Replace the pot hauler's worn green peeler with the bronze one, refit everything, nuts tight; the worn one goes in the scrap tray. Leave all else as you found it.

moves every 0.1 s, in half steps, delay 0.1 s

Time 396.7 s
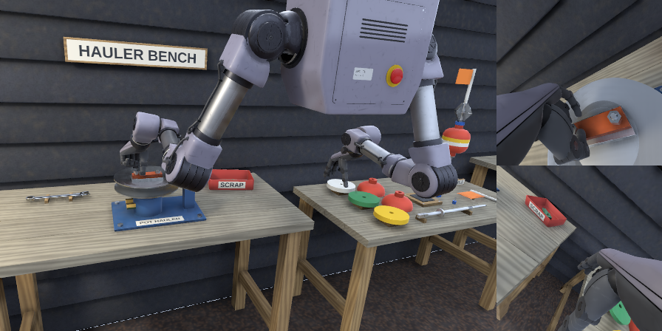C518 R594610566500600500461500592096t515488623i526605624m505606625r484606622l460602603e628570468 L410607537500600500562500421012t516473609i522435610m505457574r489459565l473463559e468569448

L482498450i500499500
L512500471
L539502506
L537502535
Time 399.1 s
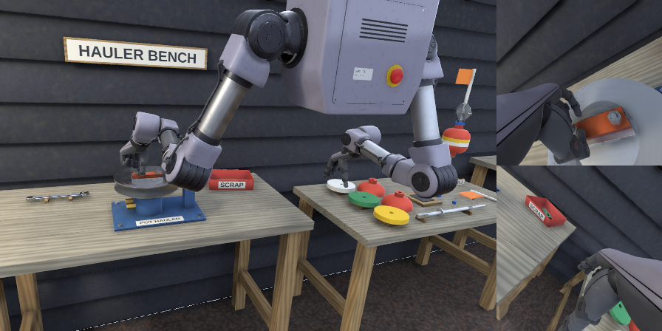C518 R594610566500600500461500592096t515488623i526605624m505606625r484606622l460602603e628570468 L410607537500600500562500421012t516473608i522435610m505457574r489459565l473463559e468569448

L480498451
L512500471
L539502506
L539502534
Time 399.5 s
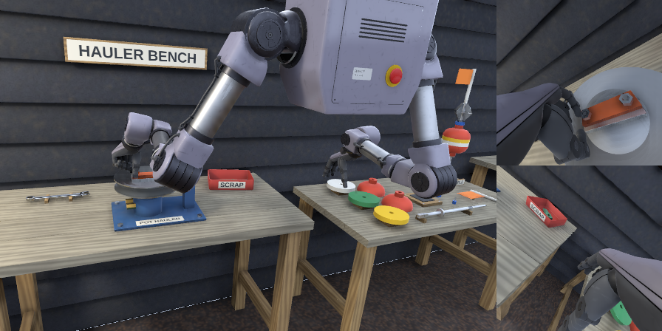C518 R594610566500600500461500592096t515488623i526605624m505606625r484606622l460602603e628570468 L408607529499600500562500421012t515472608i523435610m505457574r489459565l473463559e464566440

L520502549
L492502532
L461498494
L460498464
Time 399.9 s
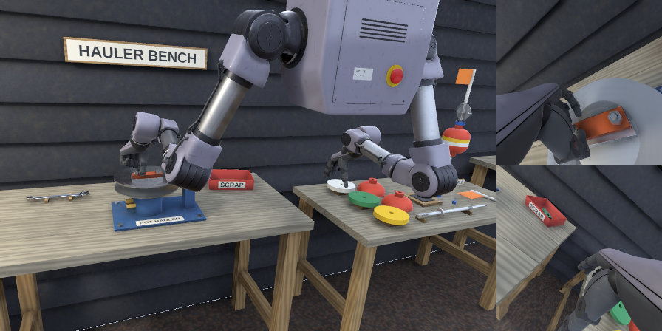C518 R594610566500600500461500592096t515488623i526605624m505606625r484606622l460602603e628570468 L411607537500600500562500421012t516473608i522435610m505457574r489459565l473463559e468569448

L480500451
L511500469
L541502504
L537500535
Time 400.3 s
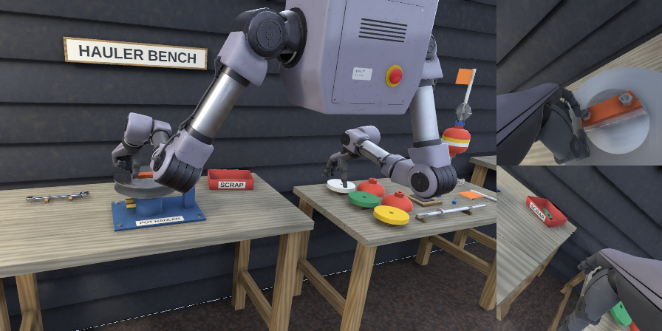C518 R594610566500600500461500592096t515488623i526605624m505606625r484606622l460602603e628570468 L408607529499600500562500421012t515472608i523435610m505457574r489459565l473463559e464566440

L521500551501502497500
L491502530
L461500494
L465498475
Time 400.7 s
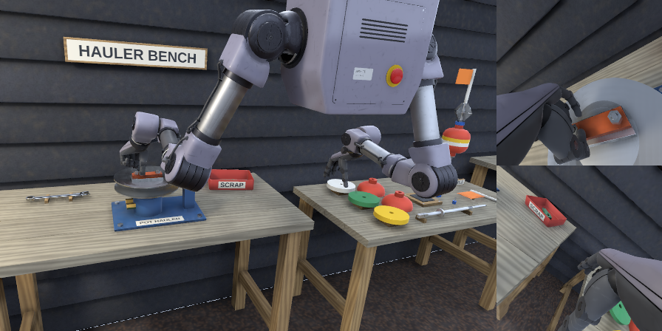C518 R594610566500600500461500592096t515488623i526605624m505606625r484606622l460602603e628570468 L410607537500600500561500421012t516473609i522435610m505457574r489459565l473463559e468569448

L493498478
L515500493
hold
hold
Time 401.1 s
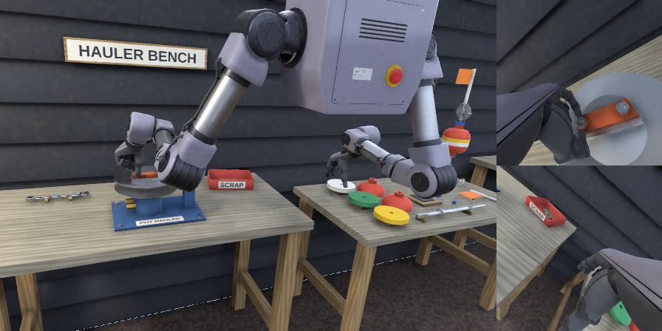C518 R594610566500600500461500592096t515488623i526605624m505606625r484606622l460602603e628570468 L409607533500600500561500421011t515472608i522435610m505457574r489459565l473463559e466568444

hold
hold
hold
hold
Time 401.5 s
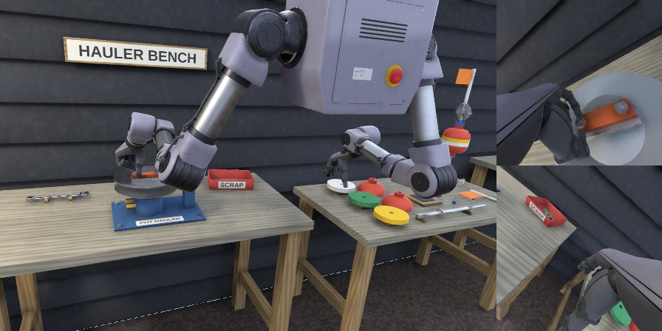C518 R594610566500600500461500592096t515488623i526605624m505606625r484606622l460602603e628570468 L409607533500600500561500421011t515472608i522435610m505457574r489459565l473463559e466568444

hold
L494500483
L490500470
L508500487
L532500520
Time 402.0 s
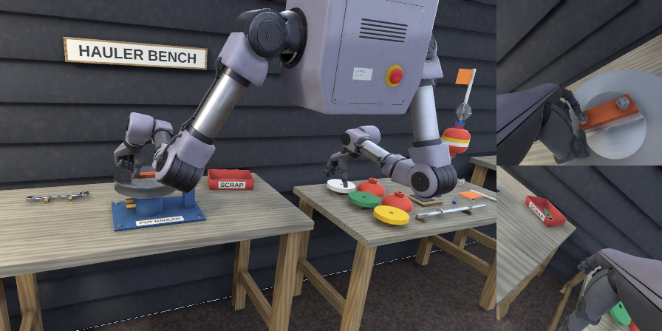C518 R594610566500600500461500592096t515488623i526605624m505606625r484606622l460602603e628570468 L408607530500600500561500421012t515472608i523434610m505457574r489459565l473463559e464566440

L529500545
L510502546
L473500513
L455498479
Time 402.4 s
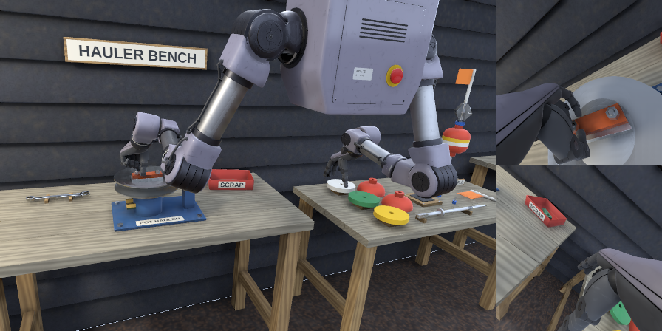C518 R594610566500600500461500592096t515488623i526605624m505606625r484606622l460602603e628570468 L412607536500600500561500421011t515472608i523435610m505457574r489459565l473463559e468569448

L471500455
L495498456
L527500487
L543502522
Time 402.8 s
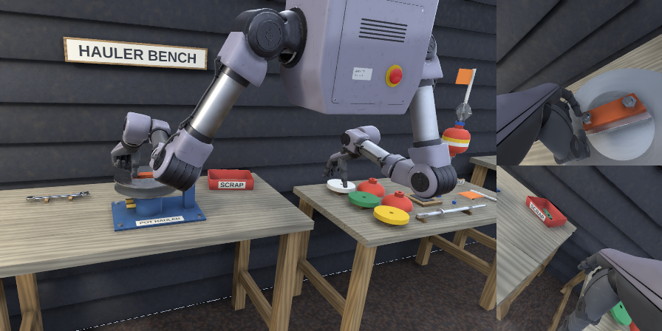C518 R594610566500600500461500592096t515488623i526605624m505606625r484606622l460602603e628570468 L407607530500600500561500421011t515473608i522435610m505457574r489459565l473463559e463566441

L529500545
L508502545
L474500515
L455498479
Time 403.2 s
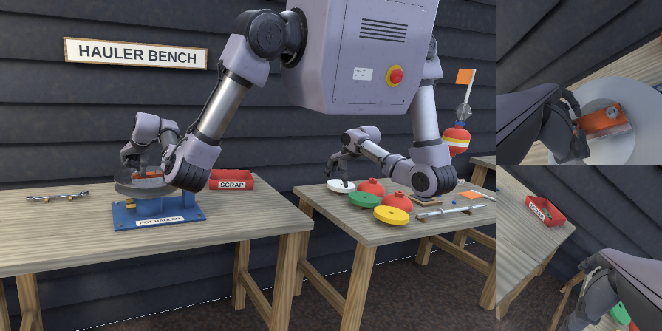C518 R594610566500600500461500592096t515488623i526605624m505606625r484606622l460602603e628570468 L412607536500600500561500421011t515472608i523435610m505457574r489459565l473463559e468569448

L470500453
L493498452
L527500487
L543500522
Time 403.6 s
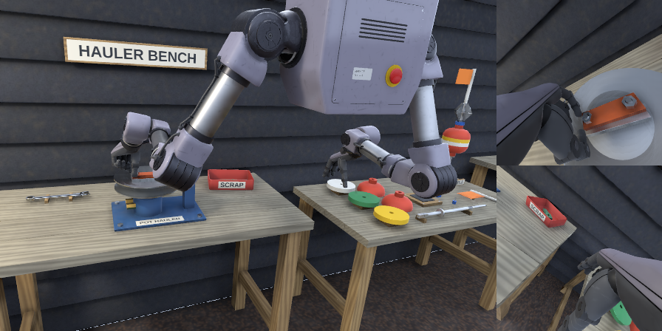C518 R593610566500600500461500592096t515488623i526605624m505606625r484606622l460602603e628570468 L407607530500600500561500421011t515473608i522435610m505457574r489459565l473463559e463566441

L529500545
L508502545
L473500513
L455498479
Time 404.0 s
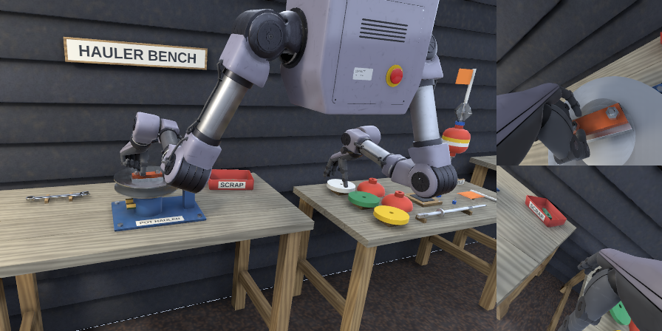C518 R594610566500600500461500592096t515488623i526605624m505606625r484606622l460602603e628570468 L412607536500600500561500421011t515472608i523435610m505457574r489459565l473463559e468569448

L471500455
L494498454t497496499
L527500487
L543502522
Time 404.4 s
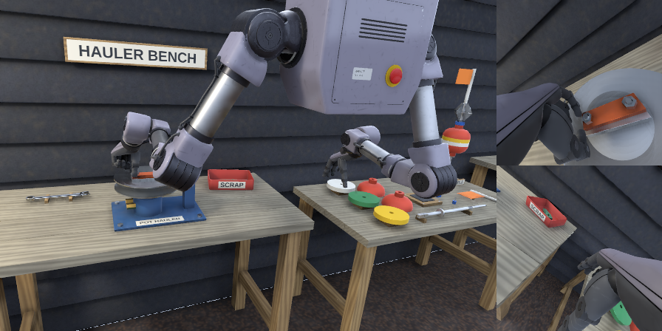C518 R594610566500600500461500592096t515488623i526605624m505606625r484606622l460602603e628570468 L407607530500600500561500421011t515472608i522435610m505457574r489459565l473463559e463566441

L530500547t501500500
L510504546
L473500513
L454498477
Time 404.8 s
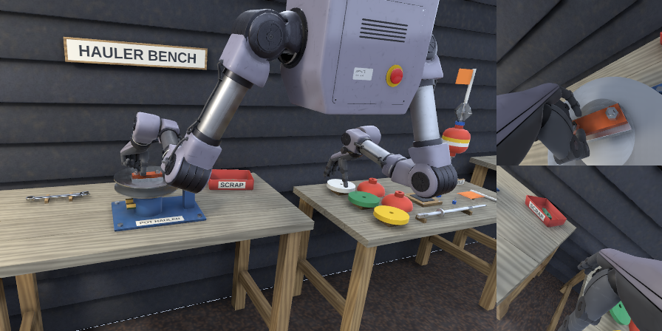C518 R595610566500600500461500592096t515488623i526605624m505606625r484606622l460602603e628570468 L412607536500600500561500421011t516472608i523435610m505457574r489459565l473463559e468569448

L470498453t497499500
L491498453
L526500488
L543502522
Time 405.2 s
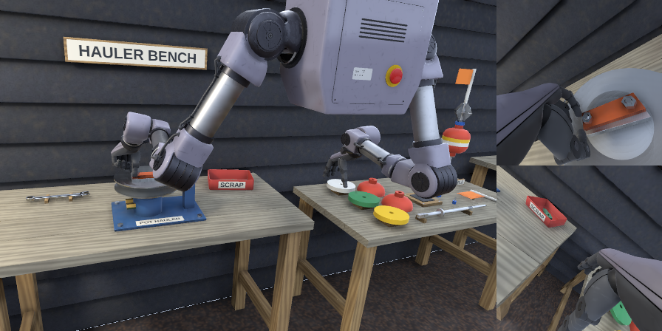C518 R593610566500600500461500592096t515488623i526605624m505606625r484606622l460602603e628570468 L407607530500600500561500421011t515473608i522435610m505457574r489459565l473463559e463566441

L532502546
L522502560
L504500543i500497501
L492496517i501493502
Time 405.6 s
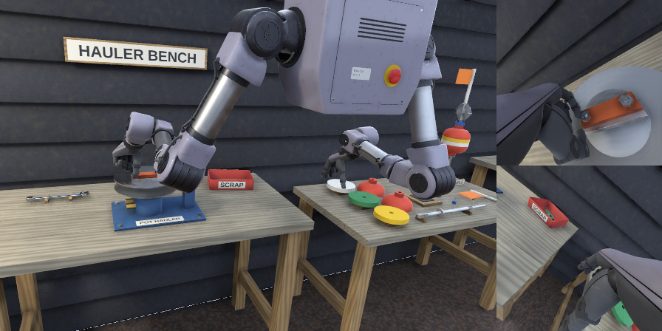C518 R592611564500600499460500592096t515488623i526605624m505606625r484606622l460602603e628570468 L407608531498600497563499422008t515472608i522441608m505457574r489459566l473463559e467568445

L486498475t502497499
L494498461t504495497
L524500485
L545502521t500499500i500501500
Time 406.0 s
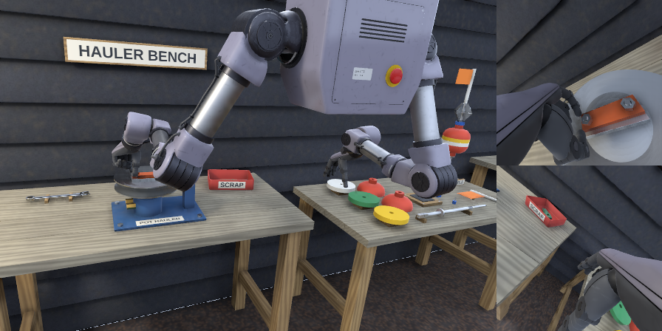C518 R594610566500600500461500592096t515488623i526605624m505606625r484606622l460602603e629570468 L407607530500600500561500421012t515472608i523434610m505457574r489459566l473463559e463566441

L529502545t500501501
L507502543
L472498511t500501500
L458498482
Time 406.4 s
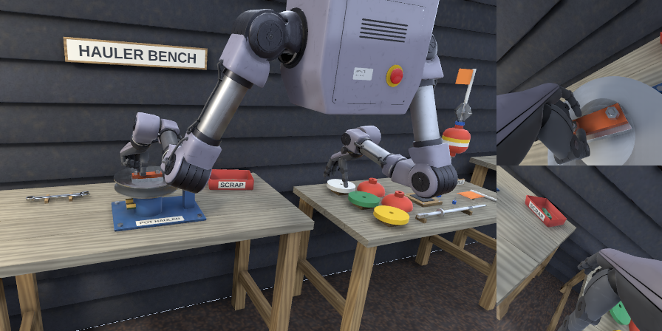C518 R594610566500600500461500592096t515488623i526605624m505606625r484606622l460602603e628570468 L412607535500600500561500421011t516472608i523435610m505457574r489459566l473463559e468569447

L478500474
L502500484t496496499
L515500497
L512502500t500499500
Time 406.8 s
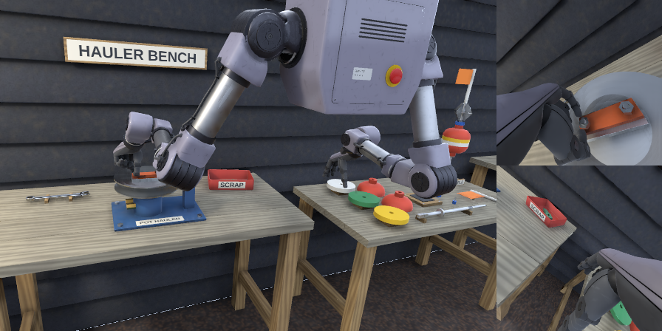C518 R594610566500600500461500592096t515488623i526605624m505606625r484606622l460602603e628570468 L408607533500600500561500421011t516473608i522435610m505457574r489459566l473463559e465567444

hold
Lt500501500
hold
hold
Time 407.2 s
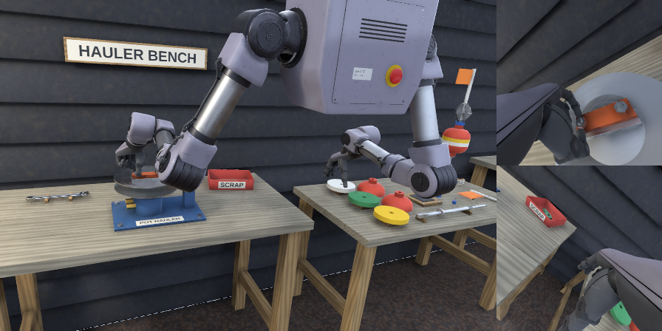C518 R594610566500600500461500592096t515488623i526605624m505606625r484606622l460602603e628570468 L409607533500600500561500421011t515472608i522435610m505457574r489459566l473463559e466568444

hold
L500490500
L500478500
L500466500
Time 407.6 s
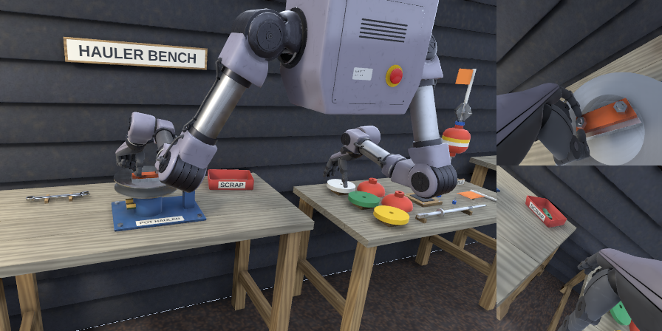C518 R594610566500600500461500592096t515488623i526605624m505606625r484606622l460602603e628570468 L409607533500600500561500421011t515472608i522435610m505457574r489459566l473463559e466568444

L500458500
L500456500
L500460500
L498476501
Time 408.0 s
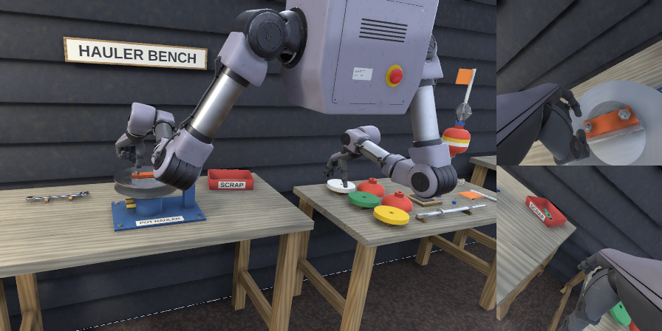C518 R594610566500600500461500592096t515488623i526605624m505606625r484606622l460602603e628570468 L410599533500600500561500421011t515473608i522435610m505457574r489459566l473463559e463566443

hold
L500500500
hold
hold
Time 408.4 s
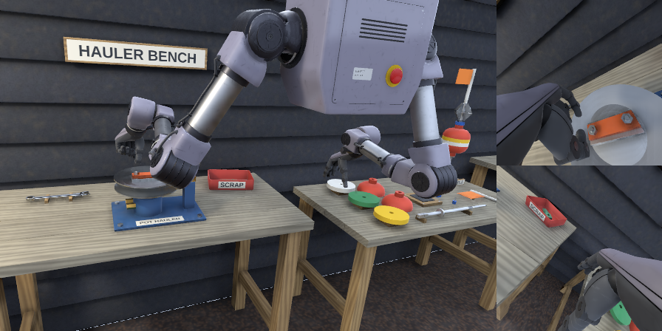C518 R594610566500600500461500592096t515488623i526605624m505606625r484606622l460602603e628570468 L409596533500600500561500421011t515473608i522435610m505457574r489459566l473463559e461565443

Lt500502504i500495506m500500504
Lt500513512i501483514m500495522
Lt500524515i502469514m500472543
Lt500532510i503470508m500448543
Lt500526502i502479500m500446524
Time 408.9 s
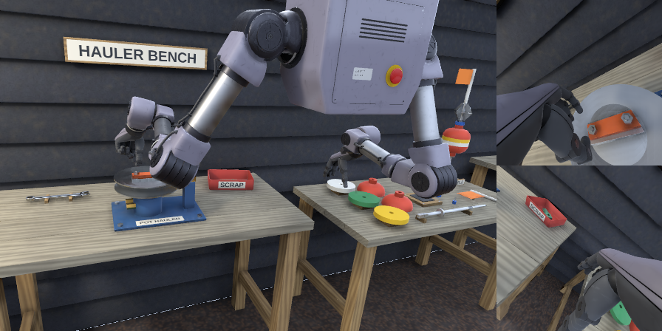C518 R594610566500600500461500592096t515488623i526605624m505606625r484606622l460602603e628570468 L409596533500600500561500421038t515486621i524415624m505450601r489459566l473463559e461565443

Lm500468505
Lm500485500
hold
Lt500501500
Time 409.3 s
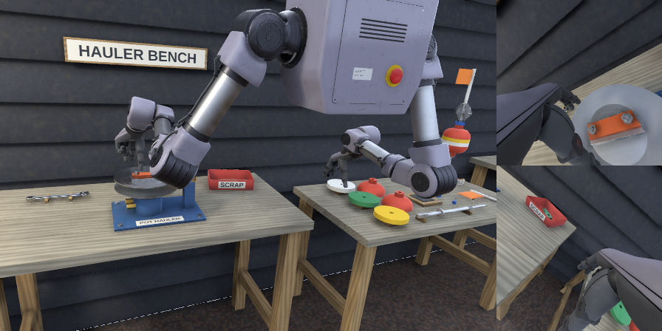C518 R594610566500600500461500592096t515488623i526605624m505606625r484606622l460602603e628570468 L409596533500600500561500421096t515511623i526395624m505397625r489459566l473463559e461565443

hold
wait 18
R500498500 L500498500
R500490500e500490500 L500488500e500490500
R500474500e500472500 L500472500e503474501
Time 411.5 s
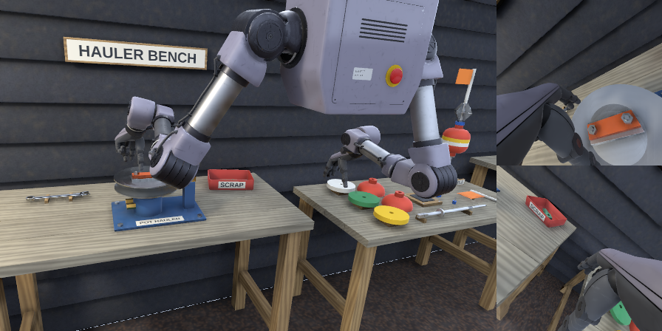C518 R594610566500600500461500592096t515488623i526605624m505606625r484606622l460602603e628570468 L409596533500600500561500421096t515512623i526395624m505394626r489459566l473463559e461565443

R500460500e500458500 L500460500e503460501
R500456500e500454500 L500456500e503456501
R500464500e500462500 L500464500e503462501
R500480500e500478500 L500480500e503478501
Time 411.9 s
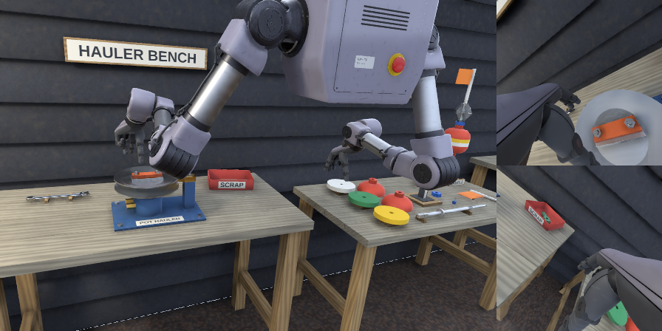C518 R594603566500600500461500592096t515488623i526605624m505606625r484606622l460602603e628563468 L409588533500600500561500421096t515512623i526395624m505394626r489459566l473463559e461558443

hold
hold
hold
hold
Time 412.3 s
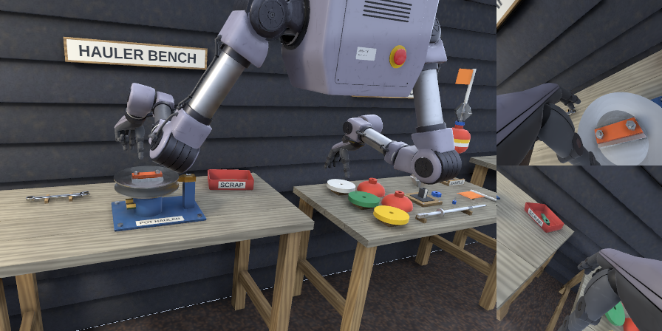C518 R594600566500600500461500592096t515488623i526605624m505606625r484606622l460602603e628560468 L409586533500600500561500421096t515512623i526395624m505394626r489459566l473463559e461555443

hold
L487508473500502500500t500493502i499506501m500502500
L473520444t500489502i499509501m500505500
L460530416501504502500t500487501i499511501m500509500
L456532407501506502500t500488500i499510500m500510500
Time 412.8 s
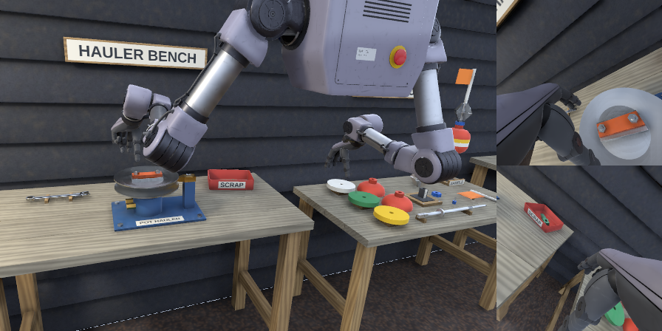C518 R594600566500600500461500592096t515488623i526605624m505606625r484606622l460602603e628561468 L407588528500600500561500420092t515506624i525401625m505396625r489459566l473463559e458552436

L453534402500508500500t500491500i499510500m500510500
L453534402500506500500t500491500i499510500m500510500
L453534402500506500500t500490500i499510500m500511500
L454534403501506502500t500489500i499510500m500511500
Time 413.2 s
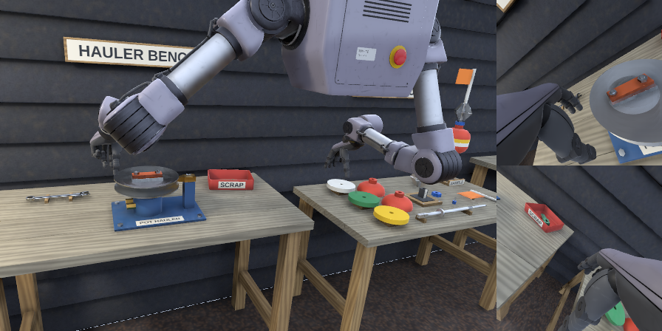C518 R594600566500600500461500592096t515488623i526605624m505606625r484606622l460602603e629560468 L397595508499600500557501418065t515492625i524414626m505409625r489459566l473463559e446534414

L451536403501506502500t500490500i499510500m500511500
L453536402500506500500t500491500i500505500m500511500
L454534403500506500500t500498500i499505500m500505500
L456532410501506502500t500497500i500504500m500505500
